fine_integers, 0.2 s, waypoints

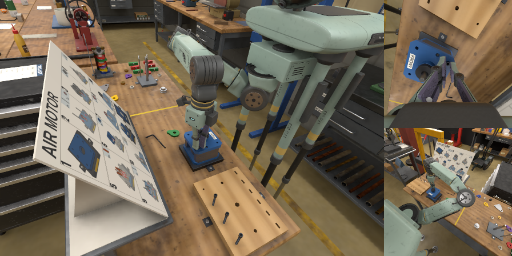R 560 119 83, 0 0 -100, 90 43 0, 8. Base. Camera 812 504 524, -39 -66 -64, -89 46 7
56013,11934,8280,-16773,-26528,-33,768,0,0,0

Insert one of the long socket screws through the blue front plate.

55964,11889,8080,-19541,-24571,-34,531,0,-8,-1
